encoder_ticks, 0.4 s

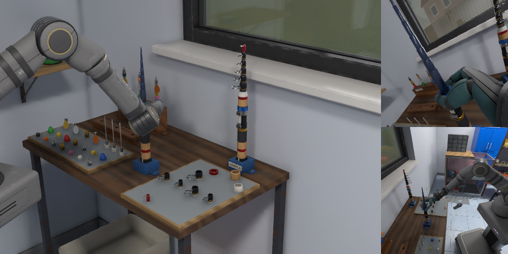R joints 31 52 -3 93 -68 -62 113, 598 -126 198, 45 85 -29, 88 -47 1, 7, tips 14 25 103, 13 51 104, 5 39 54. Torso joints 564. Base. Camera -677 -905 748, 83 41 -38, 43 -90 -2
2406,2644,2017,3109,1269,1337,3333,7,14,25,103,13,51,104,5,39,54,564,0,0,2048

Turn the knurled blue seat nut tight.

2359,2565,2038,3275,1580,1418,3159,0,17,56,88,19,23,89,5,38,54,564,0,0,2048
